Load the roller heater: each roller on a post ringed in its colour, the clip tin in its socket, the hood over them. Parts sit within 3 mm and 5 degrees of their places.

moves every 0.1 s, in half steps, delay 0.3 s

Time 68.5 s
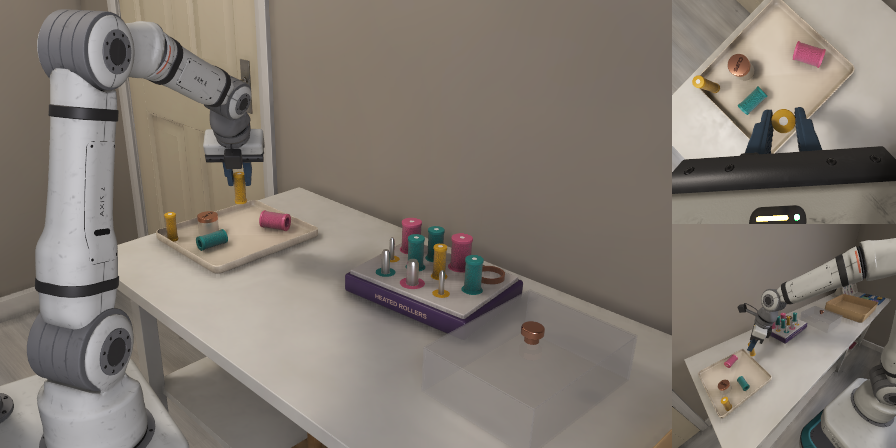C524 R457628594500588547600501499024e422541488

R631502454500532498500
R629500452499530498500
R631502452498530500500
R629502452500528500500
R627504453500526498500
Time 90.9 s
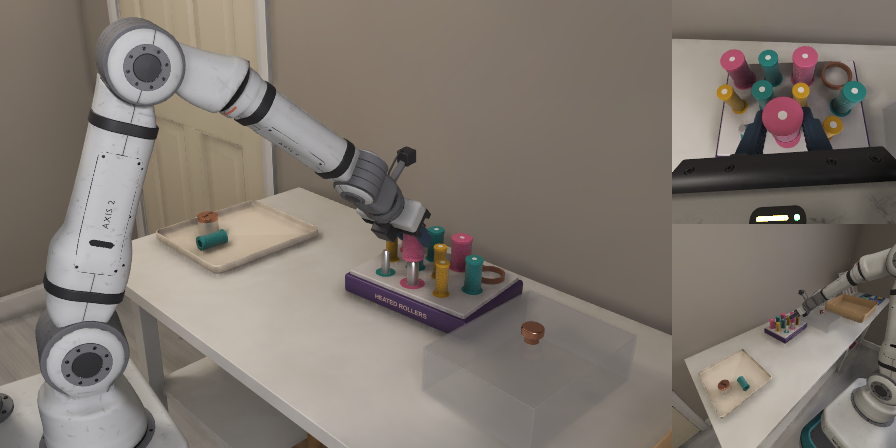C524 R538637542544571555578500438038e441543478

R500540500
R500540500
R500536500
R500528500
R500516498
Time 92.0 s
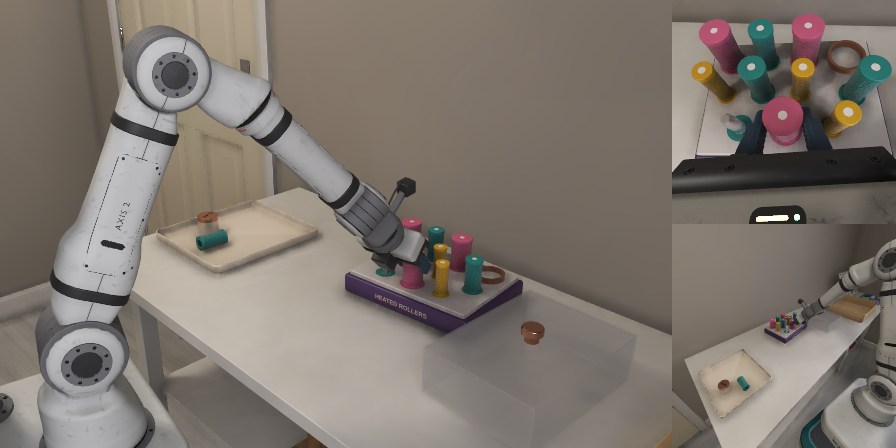C524 R538650542544571555578500438038e448546481

hold
hold
hold
hold
hold
R500500500500500500510
R500500500500500500508
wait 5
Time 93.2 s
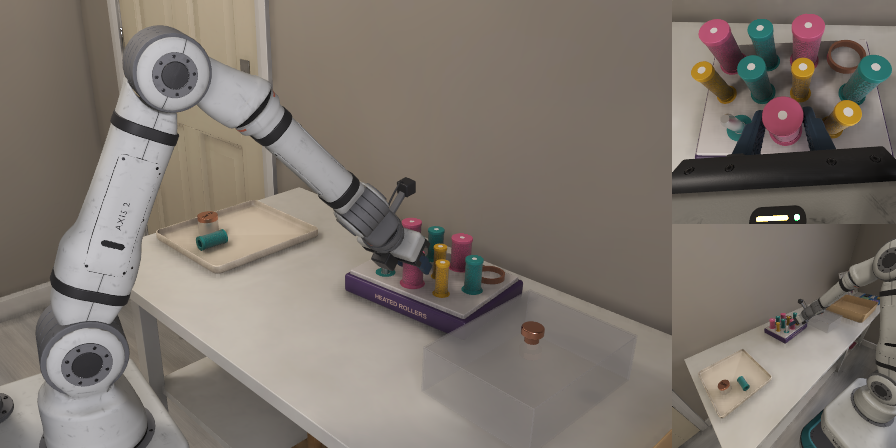C524 R538650542544571555578500438047e448546481

hold
R500484500
R498466500
R496442501
R490430508500498500500
R466432529500488500500
R440446551498476500500
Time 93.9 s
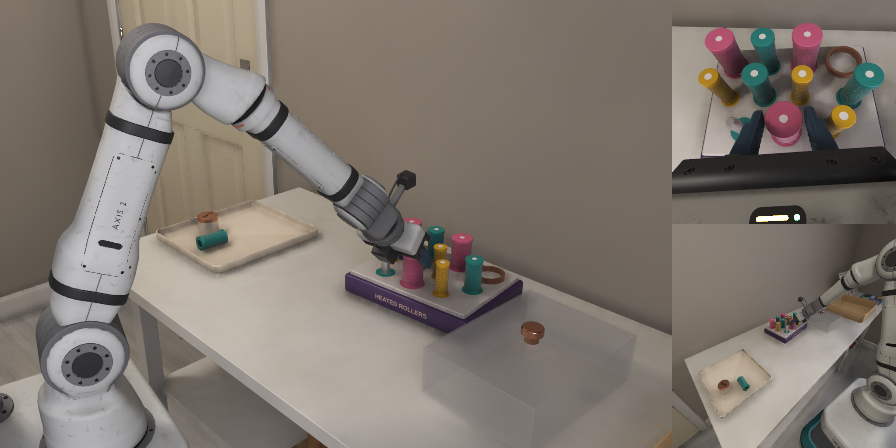C524 R537646542544571555578500438046e447546480

R422470565499460498500
R417490568499446498500
R413500569499432498500
R410502570497422497500
R408500570497418497500
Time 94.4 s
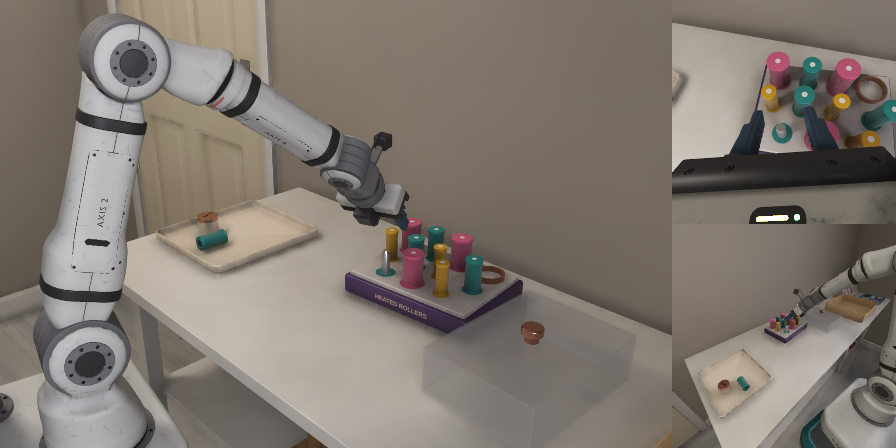C524 R525633553533571563589499455046e436542478

R407502566497418497500
R406502563497416497500
R408502562499416498500
R410502562499416498500
R409500560499416498500
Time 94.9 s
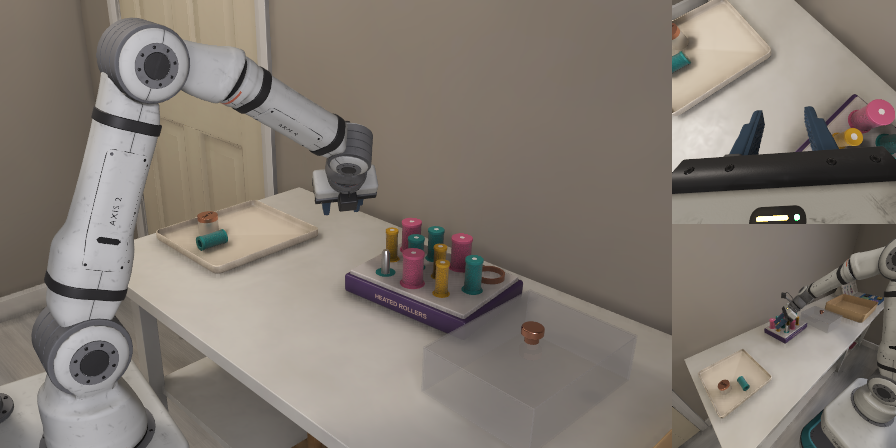C524 R502633570489573567598495521046e440544484

R410500556497416497500
R412502554497418497500
R416502555497418497500
R417500553497418497500
R419500552499420498500
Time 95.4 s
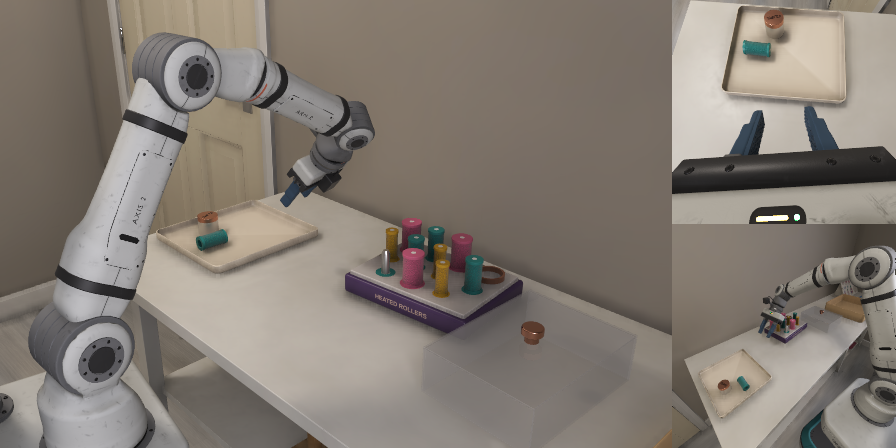C524 R479633585449576540557495582046e448551499

R421500552499420498500
R423500553497420497500
R425504553497422497500
R427512552497430497500
R432524549499440498500
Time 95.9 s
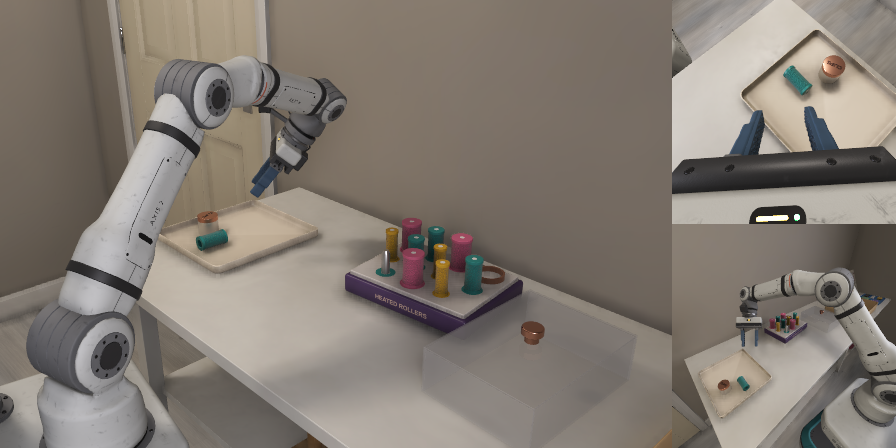C524 R460633598437578500495496600046e448564522

R452552535498456500500
R474576520498472500500
R492576506500486500500
R498556501
R500528500
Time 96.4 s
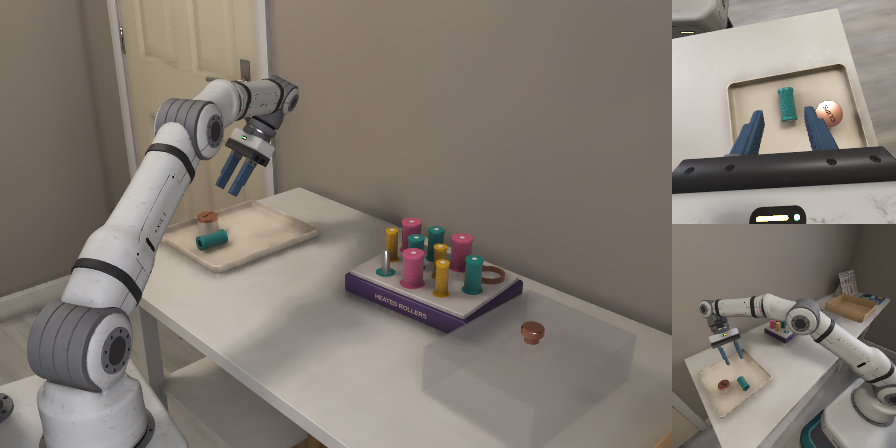C524 R443641611451579462439500579046e441585544

hold
R500500500
R500498498500500500500
R499500498
R495512497
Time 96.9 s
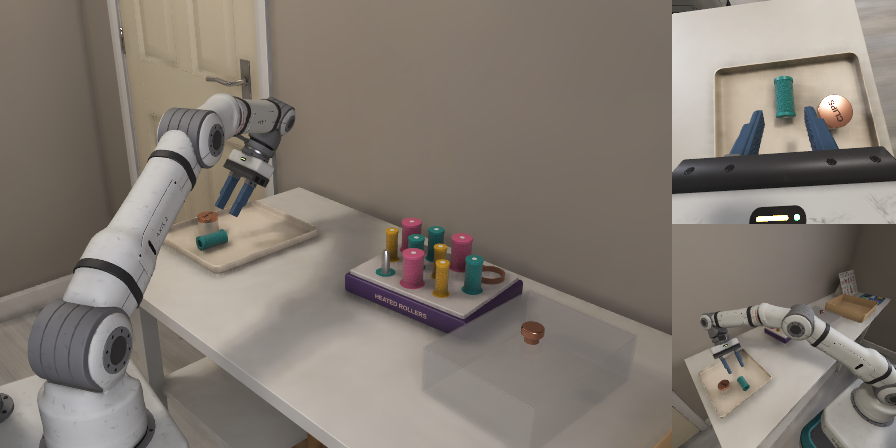C524 R442651612453579461436500577046e440589548

R488526491
R483542487
R479548485
R479550485
R483546485
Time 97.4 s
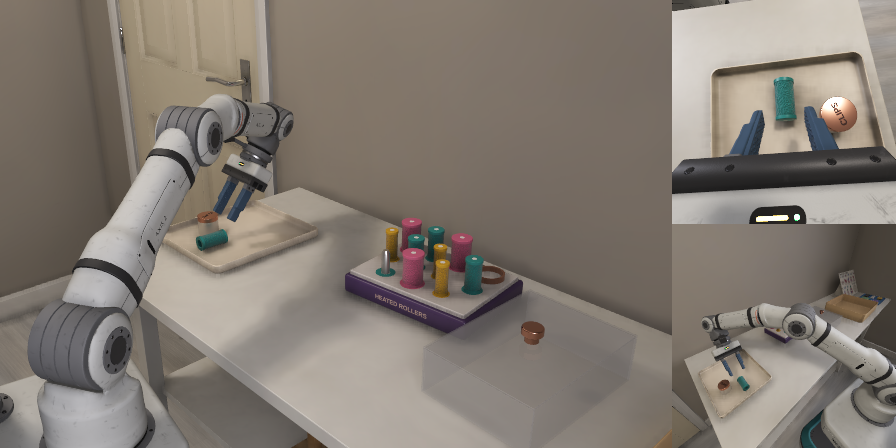C524 R441653611453579461436500577046e440588547

R486536488
R492524492
R495512495
hold
R500500500
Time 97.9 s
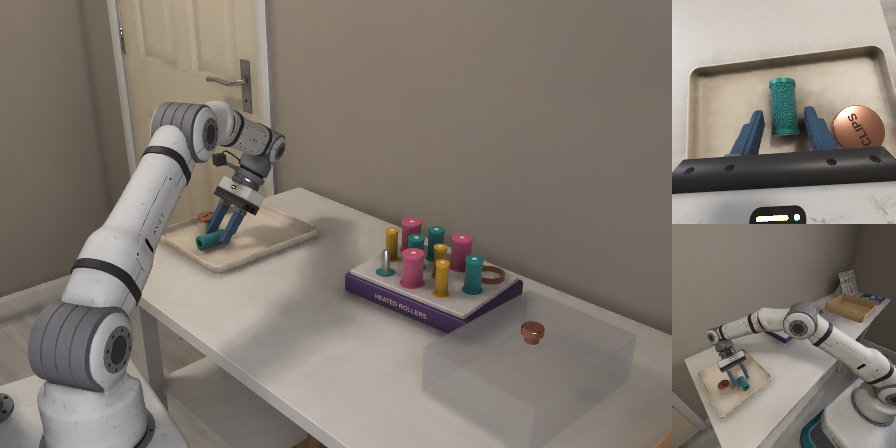C524 R436665607453579461436500577046e438587547

R500500500500500500479
R500500500
hold
hold
hold
hold
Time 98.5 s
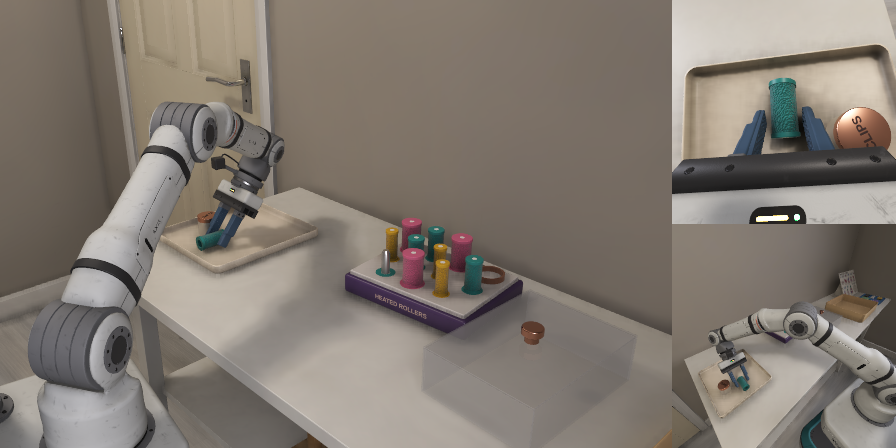C524 R436667606453579461436500577037e437586547

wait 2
R500482500
R500460500
R500432500
R500412498501502496500
R504398499504502491500
R512394495510504484500
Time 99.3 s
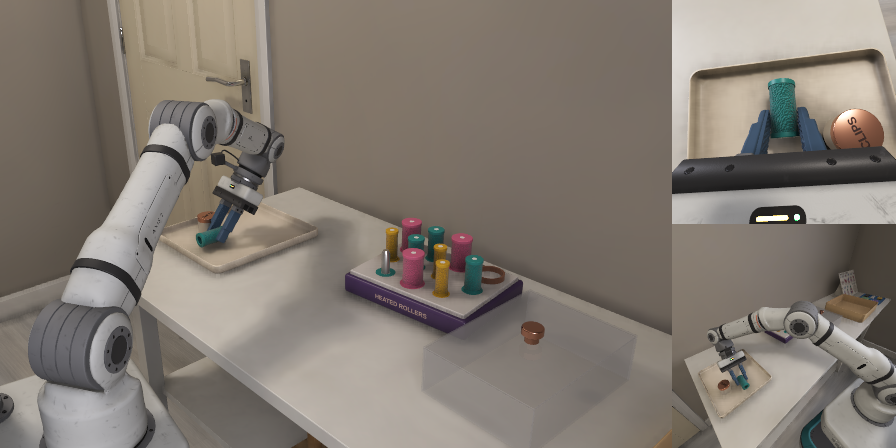C524 R436663606453579461436500577030e437585546

R532404485515506473500
R555420470519508464500
R577446457523508458500
R591472448526510455500
R598490444526510453500
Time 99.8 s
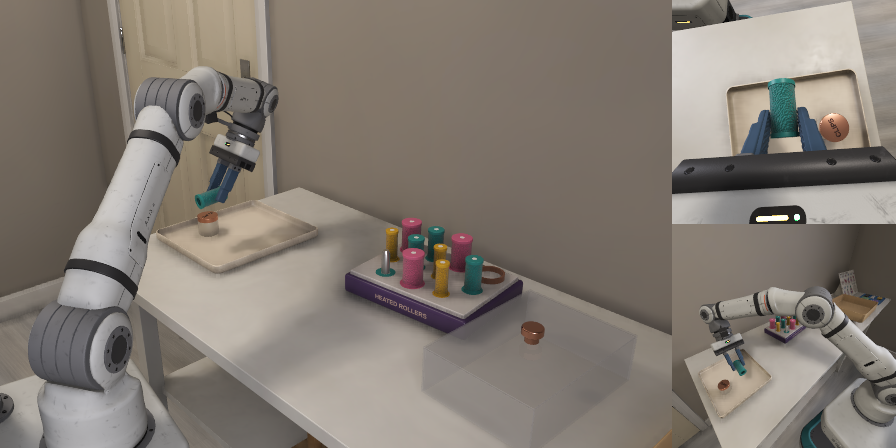C524 R438641606459584466438501578030e434572537

R601498443524510452500
R603500443524510452500
R603500441524510452500
R601498441526510453500
R601496441526510453500
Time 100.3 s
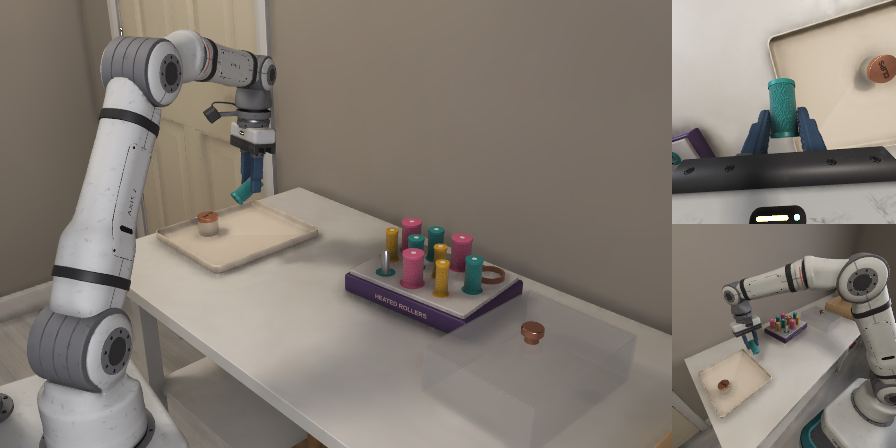C524 R461632592496599489447507585030e431553514

R603496441526510453500
R603494441524510452500
R603494441524510452500
R601492441524510452500
R600492438523510458500
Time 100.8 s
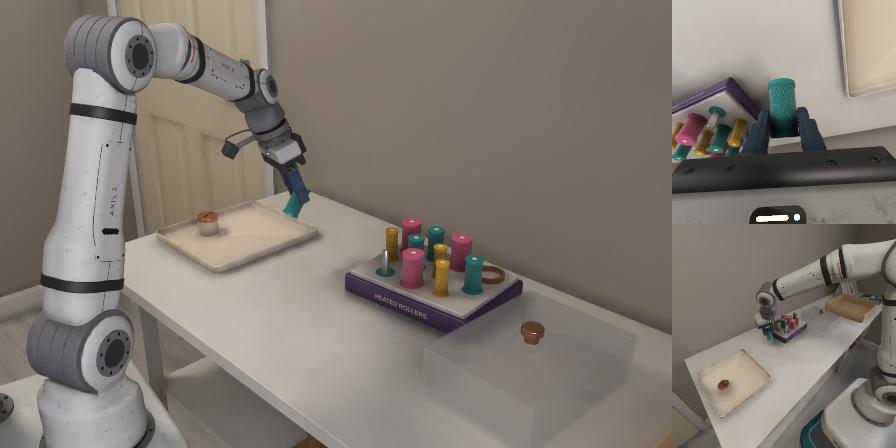C524 R485631578533594508457507590030e427544493

R595494439521508464500
R589502440515506473500
R579512446509504482500
R559522461
R537526476
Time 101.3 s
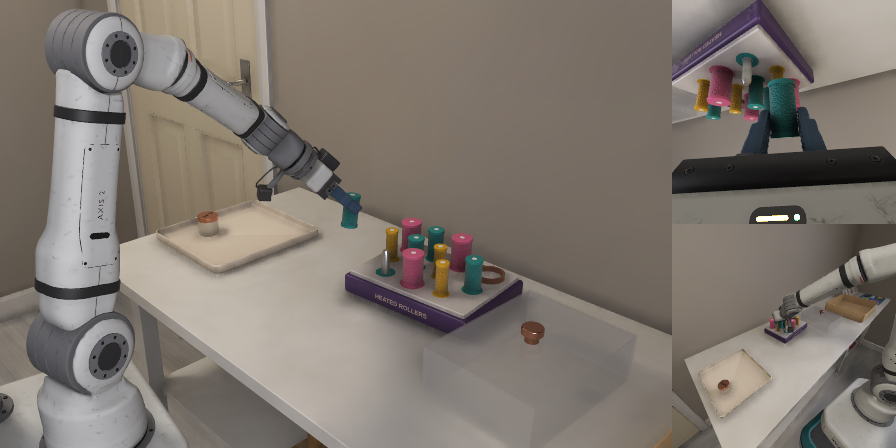C524 R513629561569569523467502595030e426541483

R517518490
hold
hold
hold
R500508500
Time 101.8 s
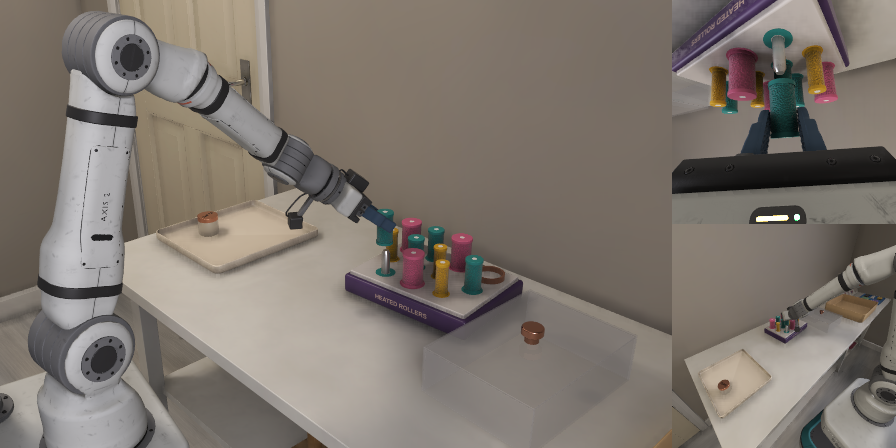C524 R526634552575562524469501595030e431542484

R500516500
R500520500
R500520500
R500526500
R500534500
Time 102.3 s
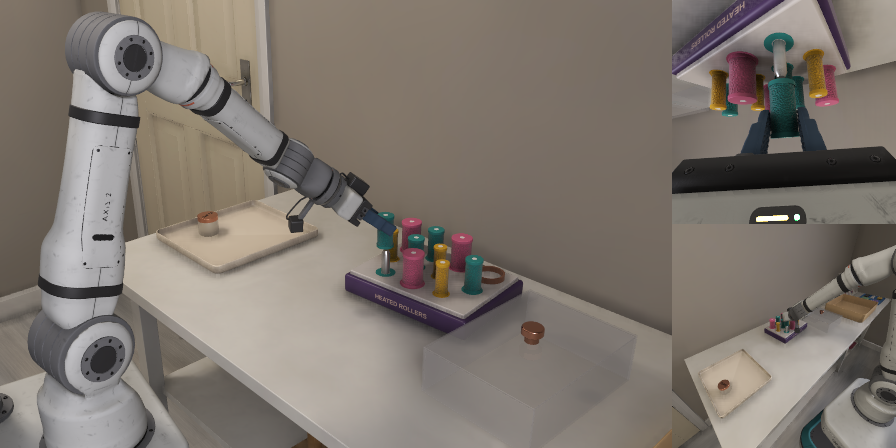C524 R526636552575562524469501595030e432542485

R498542500500500500500
R498540500
R498534500
R498526500
R498514500
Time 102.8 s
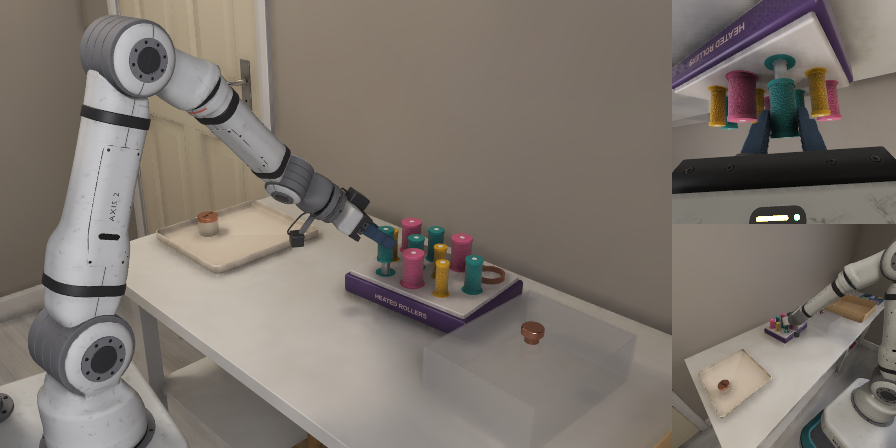C524 R526642552575562524469501595031e435544489

hold
hold
R498500500500500500510
R498500500500500500509
hold
hold
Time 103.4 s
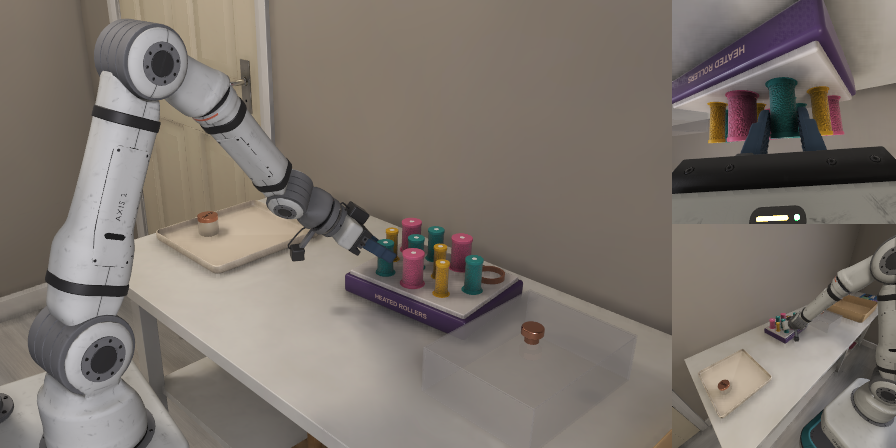C524 R526649552575562524469501595031e438545492

hold
hold
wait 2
R500482500
R500464500
R496438501502500500500
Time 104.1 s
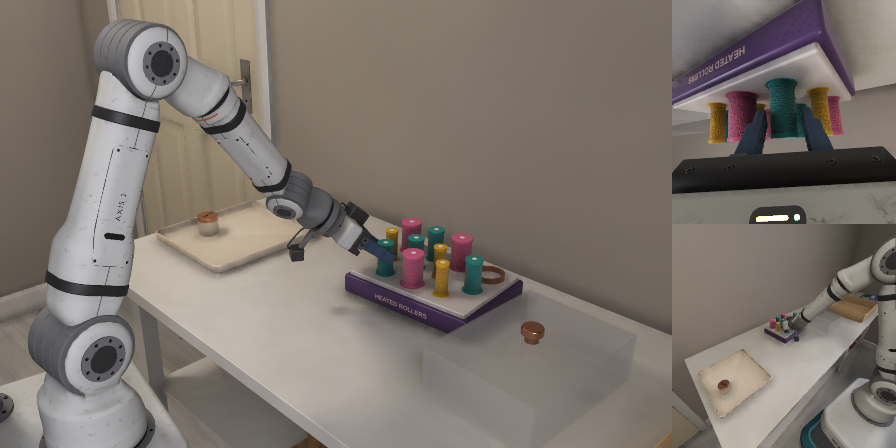C524 R526649552575562524469501595040e438545492

R488426507501502502520
R460430529504508507500
R429450552508516516500
R407478566516526529500
R398496569521536538500
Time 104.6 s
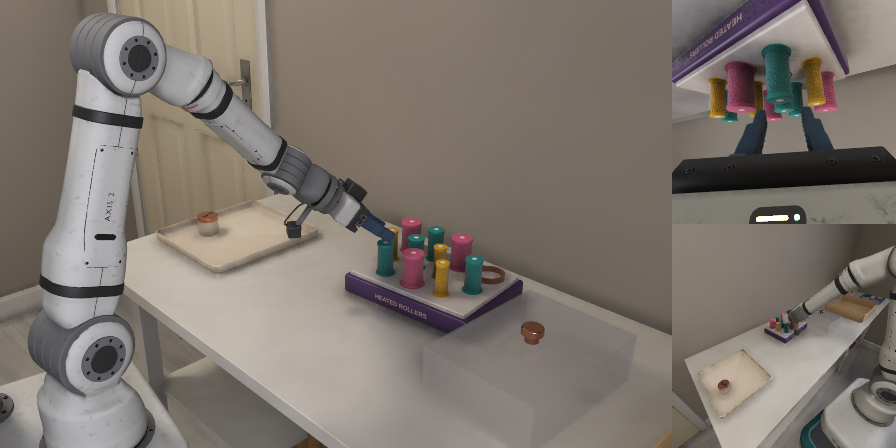C524 R524636553575562524470499596045e432543486

R389506575525544548500
R381510580528548552500
R376510583530552555500
R376508585531554557500
R377506587531552557500
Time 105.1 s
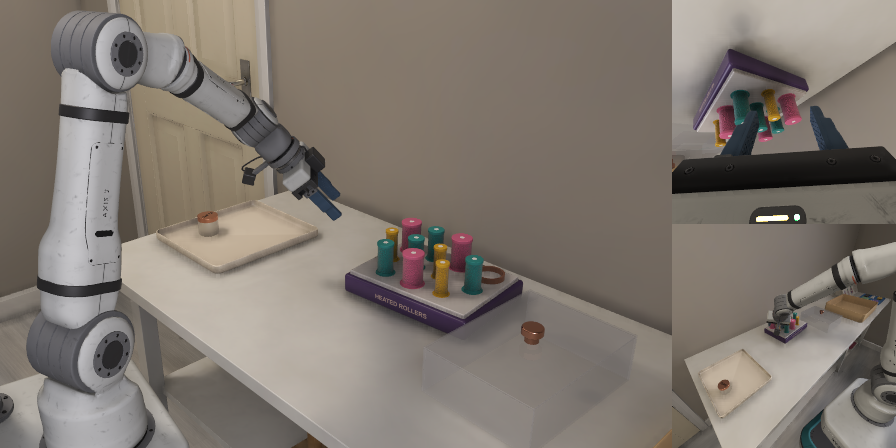C524 R499632571559579516502479598060e426542488

R377506587531552557500
R377504587531554557500
R377502589531554557500
R381500590532554555500
R383500588530552555500
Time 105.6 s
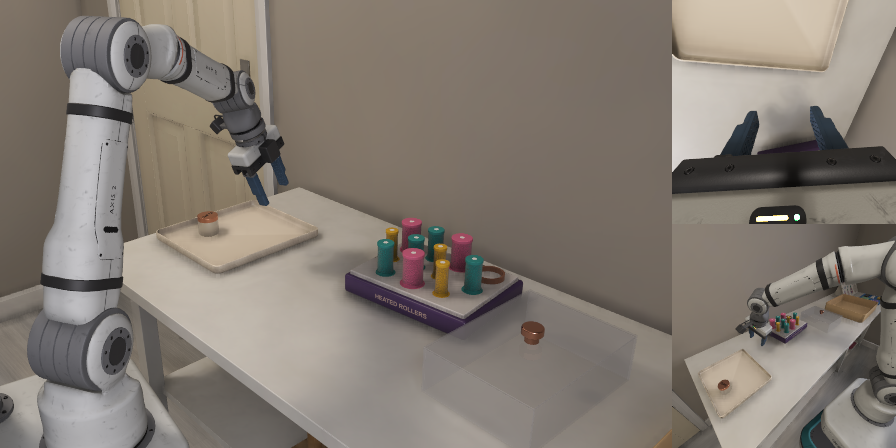C524 R471633591528594519552469579060e425545498

R390506584527546550500
R403518577522540543500
R430552557517530531500
R459580533511520521500
R484582513
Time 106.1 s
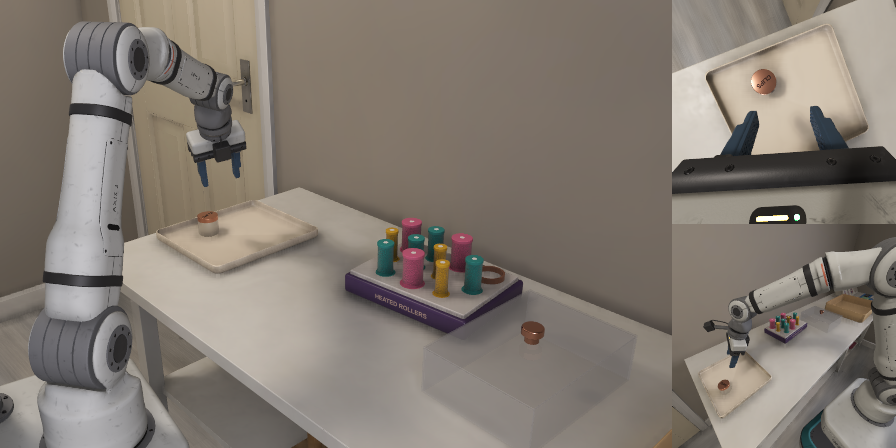C524 R438634615494591541593490536060e422547506

R497562503503504503500
R500532500502502500500
hold
hold
hold
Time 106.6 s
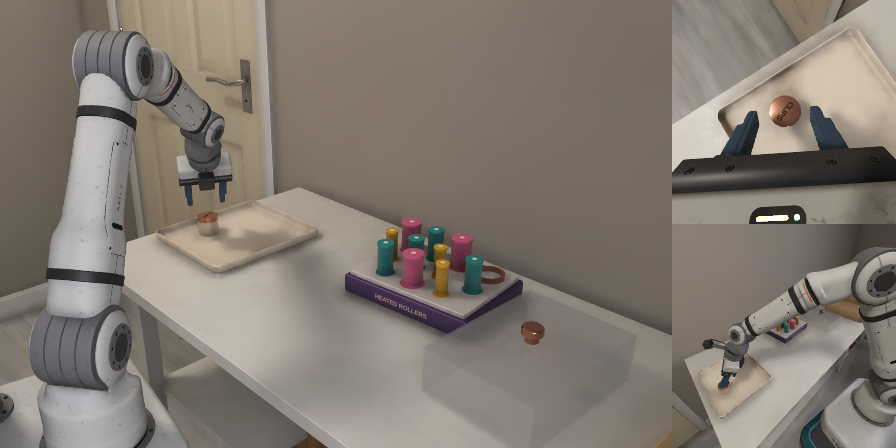C524 R430649622488587548597500525060e422552514

R501516504
R500534508
R497550514
R496552516
R497542514
R498530508
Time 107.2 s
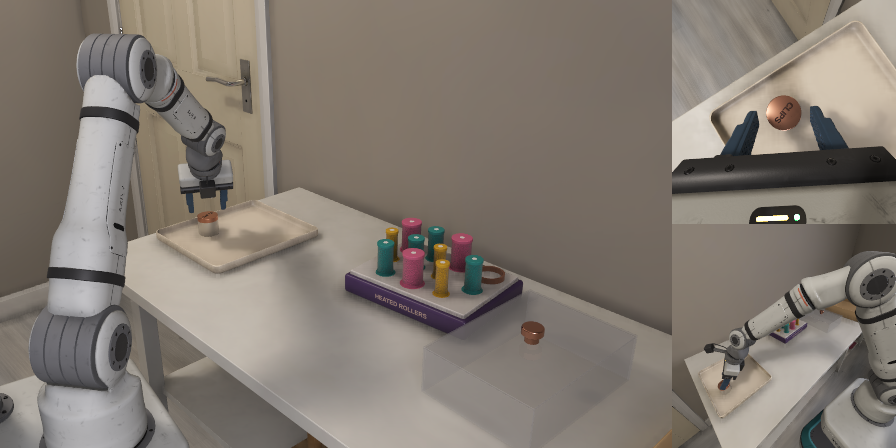C524 R430655623488587548597500524060e422553517

R499514504
hold
hold
R500498498500500500480
hold
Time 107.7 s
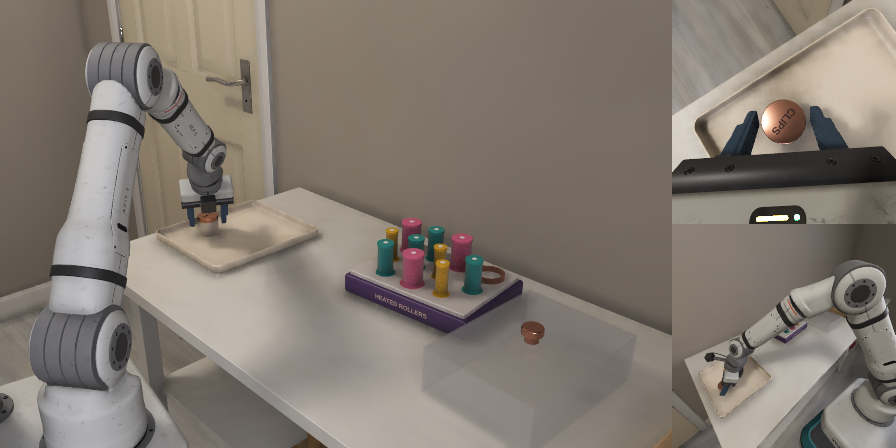C524 R429663626488587548597500524060e423557523

hold
hold
hold
hold
hold
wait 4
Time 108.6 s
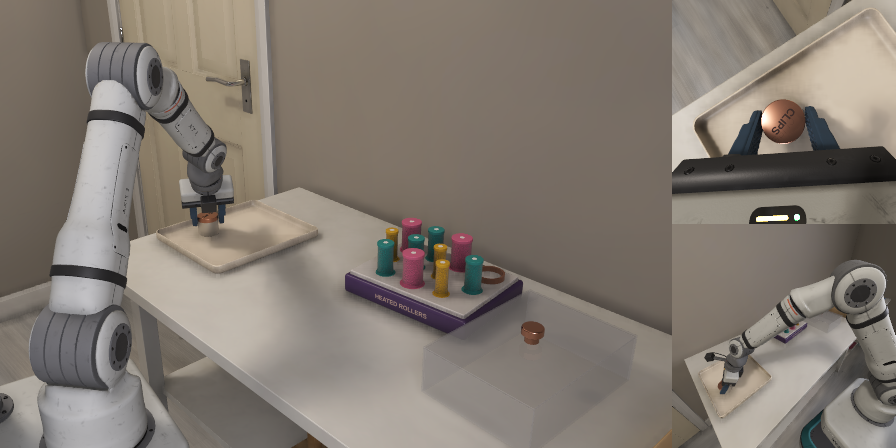C524 R429663625488587548597500524046e423557523

hold
R500480500
R500456500
R500424500
R502402499500502500500
R512384493500504500500
R529384483500506500500
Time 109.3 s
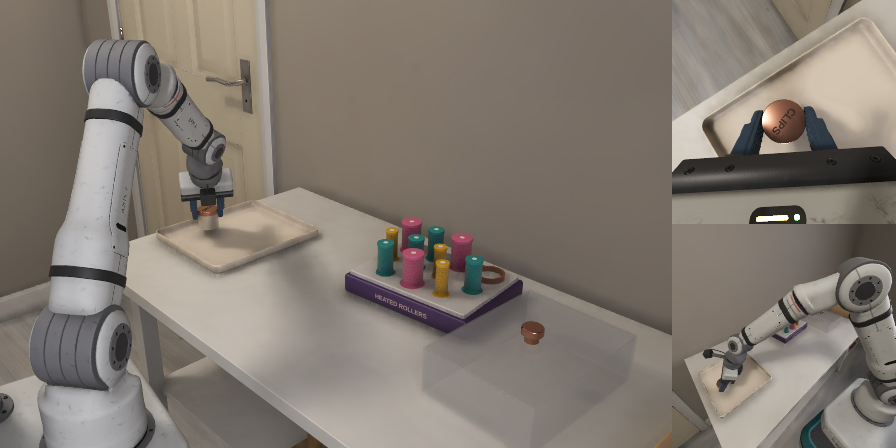C524 R429657625488587548597500524045e422556521

R564420465500508500500
R599460448500512500500
R618488439500514500500
R621496435500516500500
R621502435498518500500
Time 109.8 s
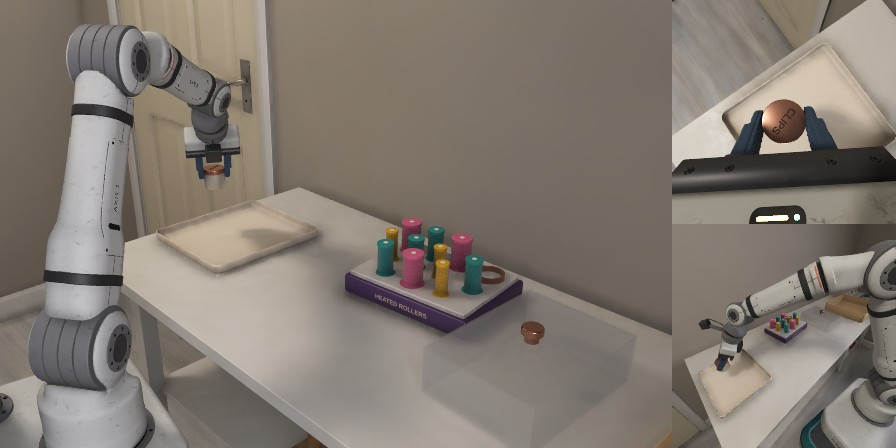C524 R439633620491587549598500519045e422549508

R621502435498518500500
R621500435500518500500
R621500435500518498500
R621500435499520498500
R621500435498520500500
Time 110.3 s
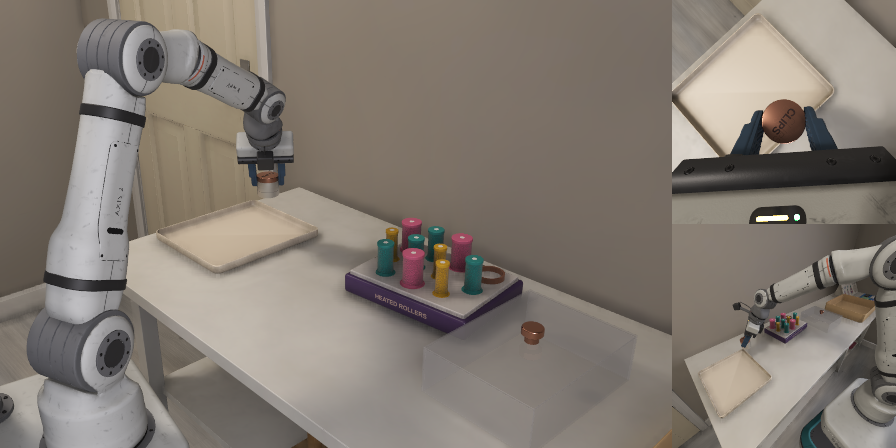C524 R470632604497587550600501504045e430546499

R621500435500518500500
R621502435500518500500
R621500435500518498500
R619498435499518498500
R621498435498518500500
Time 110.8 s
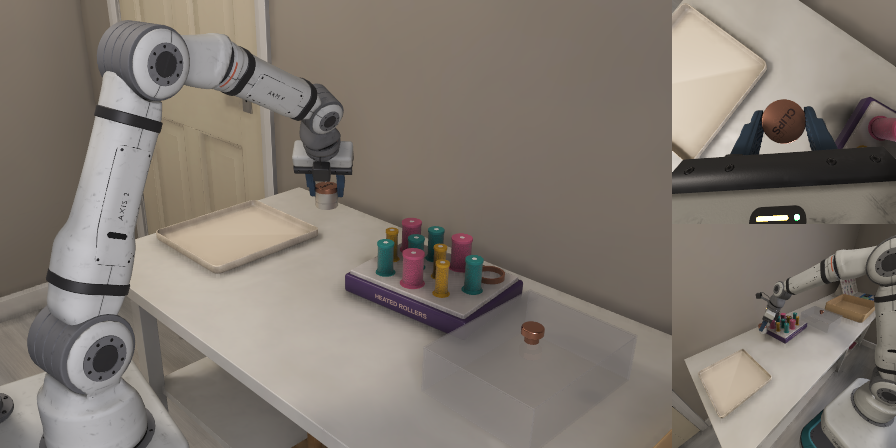C524 R501632587505587550599501488045e438546494

R621500435500520500500
R621500435500520500500
R619498435500518498500
R619500435499516498500
R620502433500516498500
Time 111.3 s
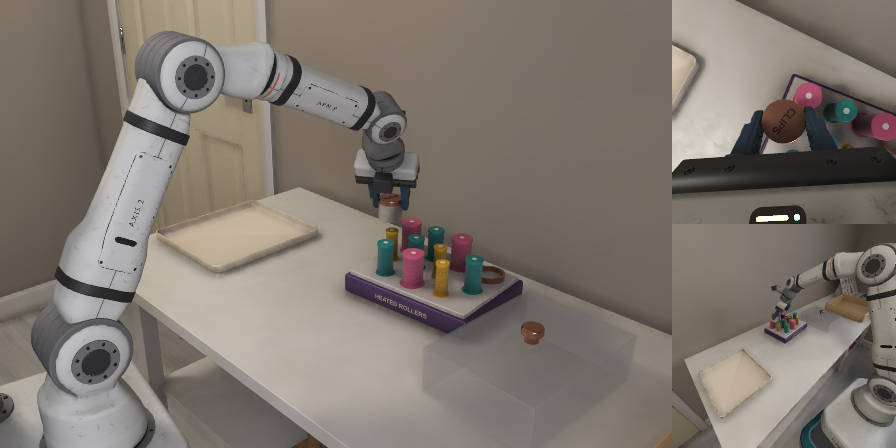C524 R529632571512587548596501474045e450550492

R619502435500514500500
R614510438500512500500
R590540452498508500500
R560568467500506498500
R528570486
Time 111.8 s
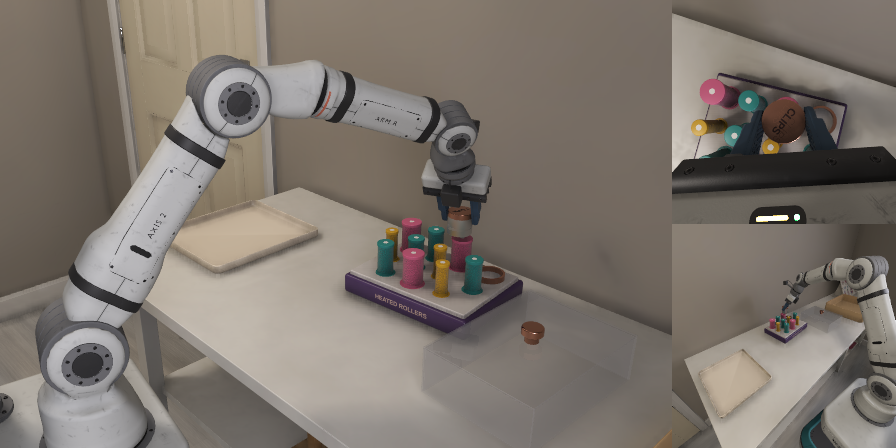C524 R559632554519587546592500460045e466558490

R507554496
R498528500
hold
hold
hold
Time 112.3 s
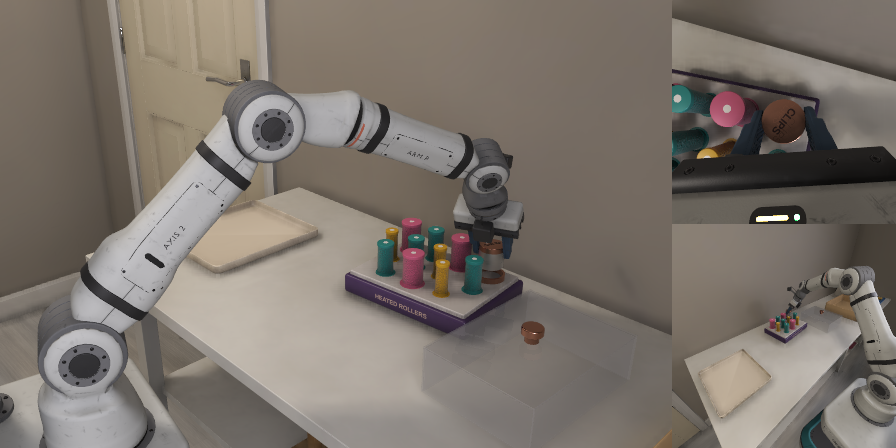C524 R573647547522587545590500456045e477566490

hold
R500502500
R500506500
R500510500
R500512500
R500512500
R500510500
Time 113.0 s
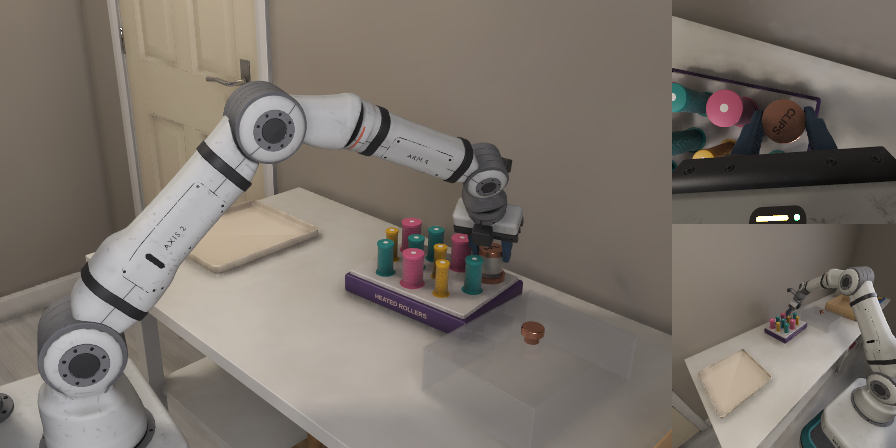C524 R573648547522587545590500456045e478567490

R500510500
R500510500
R500508500
hold
hold
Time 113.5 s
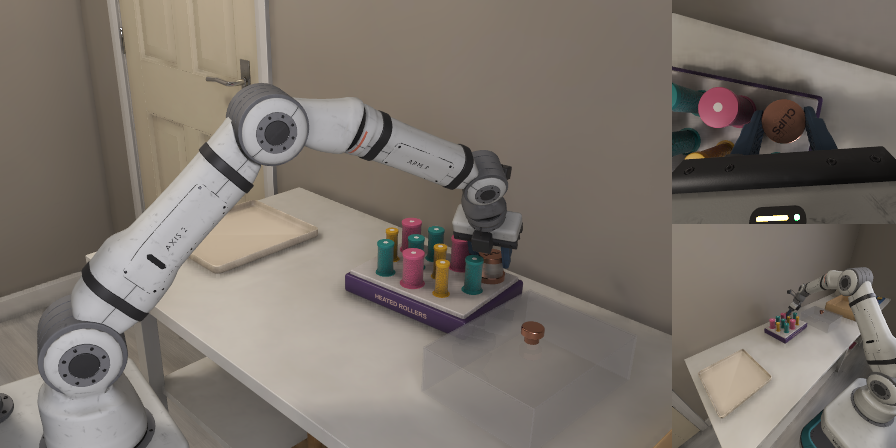C524 R573651547522587545590500456045e479567490

hold
R500500500500500500510
R500500500500500500508
hold
hold
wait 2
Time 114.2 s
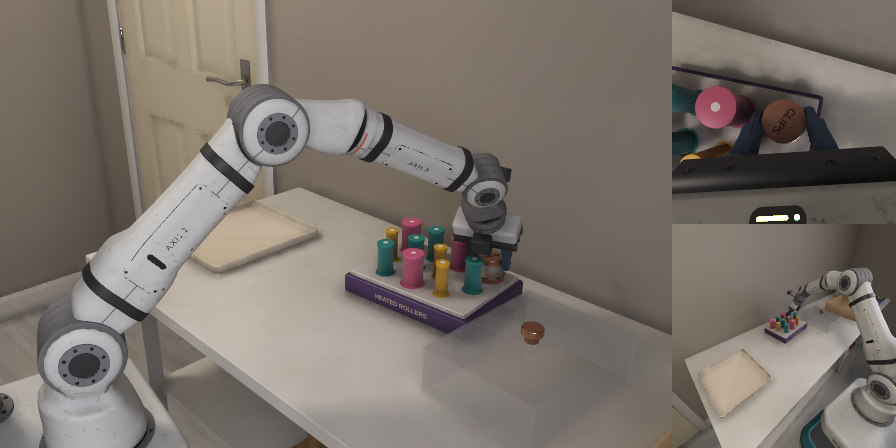C524 R573652547522587545590500456046e479568490

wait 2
R498484500
R498464500
R499440498
R500426490500502500489
R501416469500508500500
R500414442500518500500
R501436414500528500500
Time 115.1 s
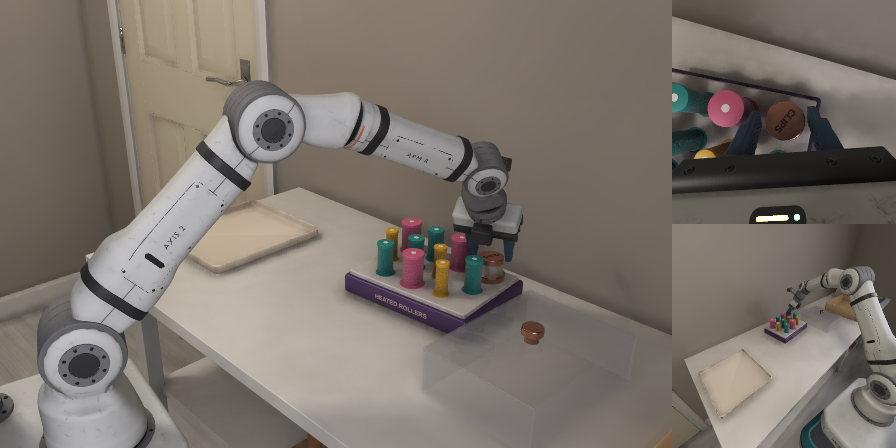C524 R573645547522587545590500456053e477566489

R501464395500534500500
R502486385500536500500
R500496383500538500500
R501500381500538500500
R501500381500538502500
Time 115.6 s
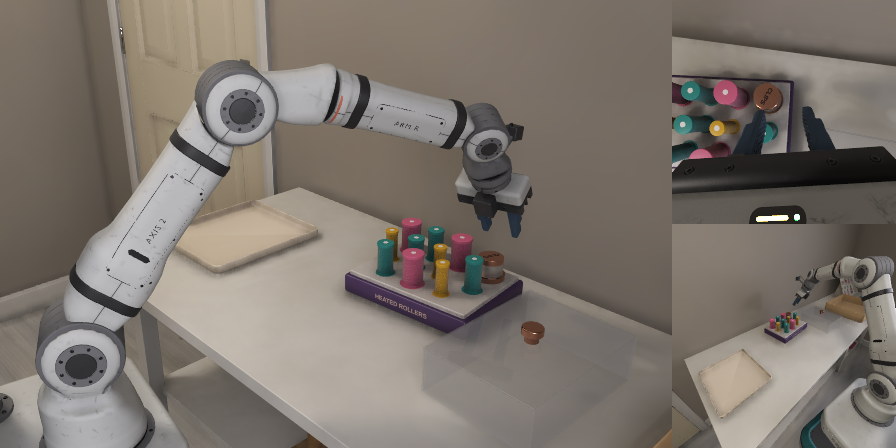C524 R574628530530587540580500441042e469557481

R501500381500536502500
R500502383498536500500
R499514388498530500500
R498524401498522500500
R499534430
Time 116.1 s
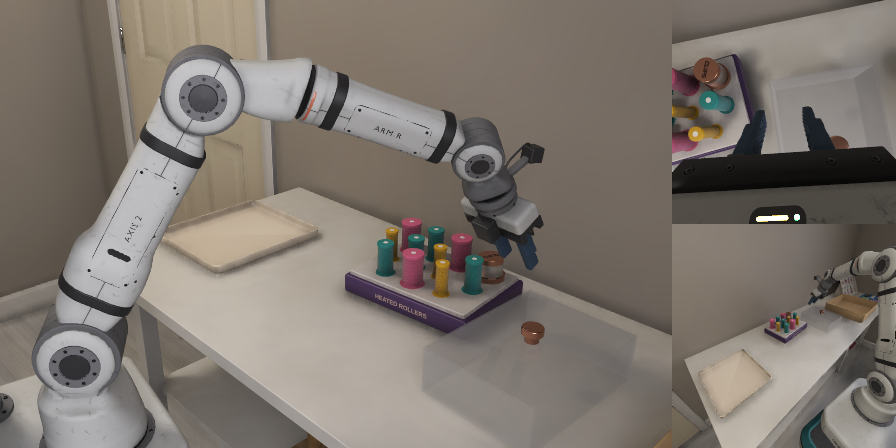C524 R574628503540587530559501419042e461551471

R499536463500504500500
R501524488
hold
R500500500
hold
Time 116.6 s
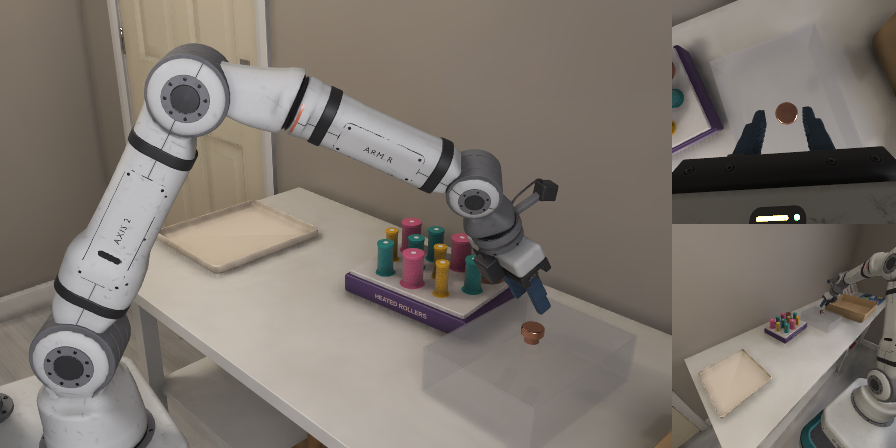C524 R573633479545587521543500410042e459550465

R500502500
R504516501
R507532504
R513548507
R513550507
R511544505
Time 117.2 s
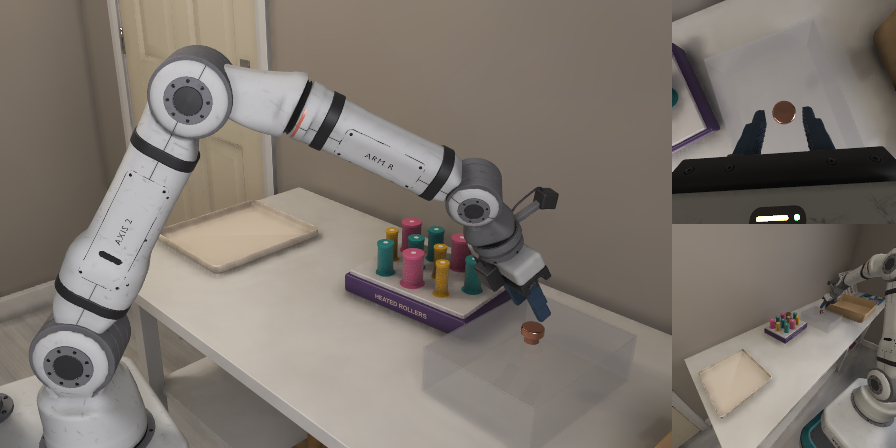C524 R573636478546586521542500409042e460550465

R507530504
R503514503
hold
hold
R498500500500500500484
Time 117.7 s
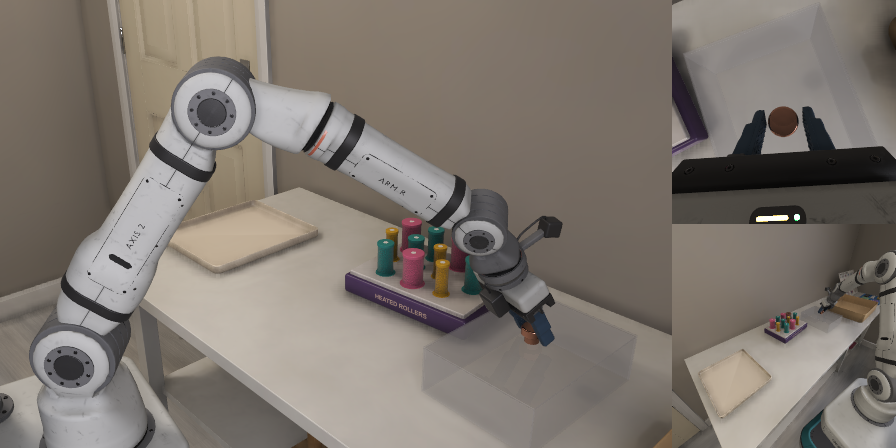C524 R576647480545587521542500409042e467554466

hold
hold
hold
hold
hold
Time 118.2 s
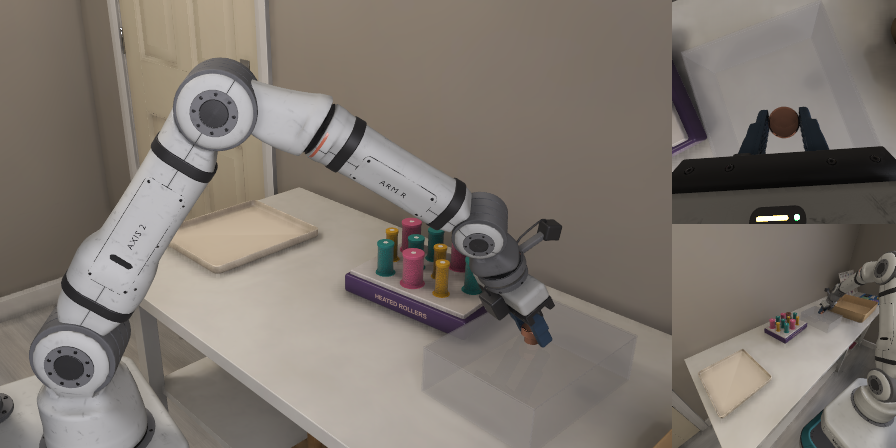C524 R576648480545587521542500409034e467554466

R500482500500500500504
R500462500
R500434500
R500412500
R498400501
R497396505
R491406520500492500500
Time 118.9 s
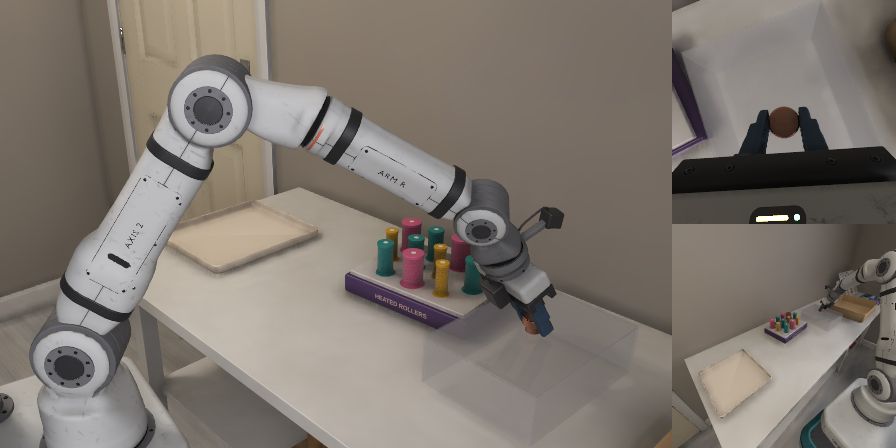C524 R576641480545587521542500409033e464553466

R486418538500484500500
R480440555500470498500
R475456568500456498500
R467476582500440500500
R462490594500430500500
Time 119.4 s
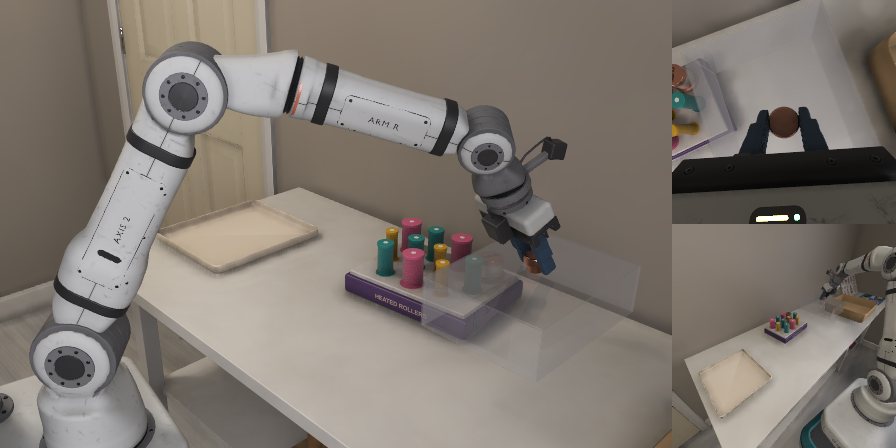C524 R575618484543587523547500412033e458549467

R459498599500424500500
R456498600500422500500
R456498600500422500500
R456500600502422500500
R455500598502420500500
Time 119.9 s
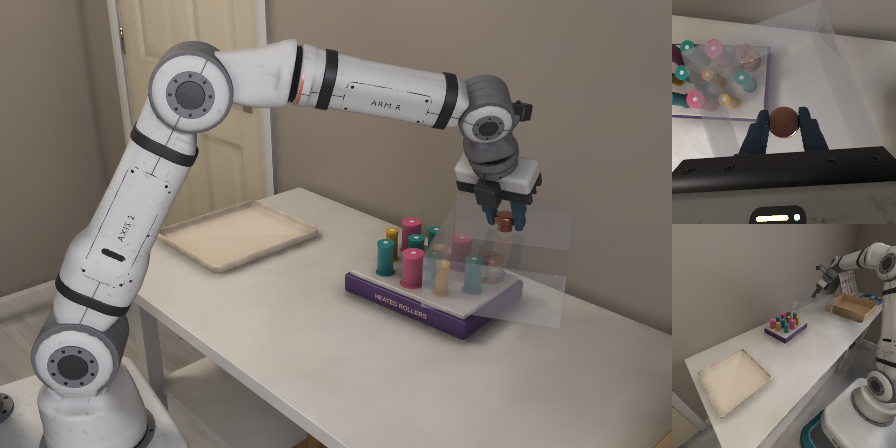C524 R567612503529587540582500443033e459550470

R456500594500422500500
R460500587500430500500
R462500579502440500500
R467508574502454500500
R470522569500468500500
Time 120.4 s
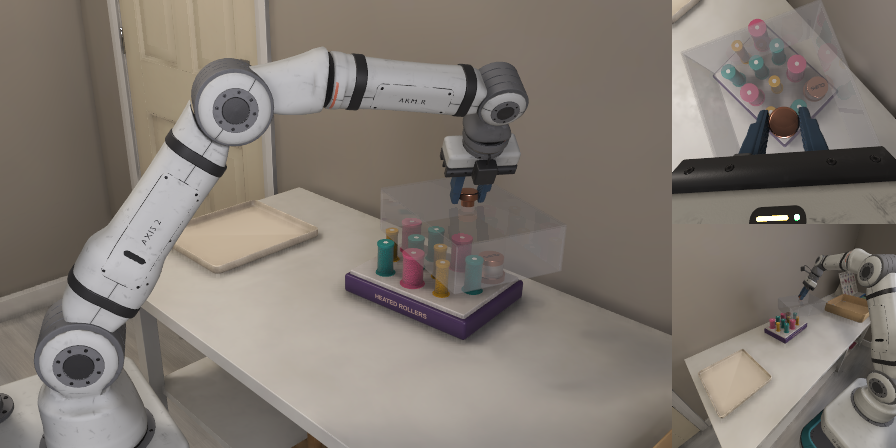C524 R555612531491587549599500517033e470558479

R478550554500482500500
R485574537
R491578518
R497566505500500500500
R500546498
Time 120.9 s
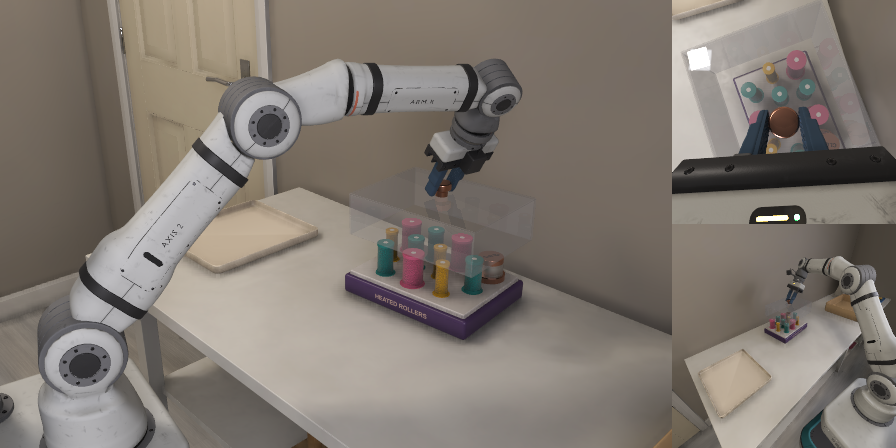C524 R547617549474587542585500553033e476565490

R500530498
R499514498
hold
hold
hold
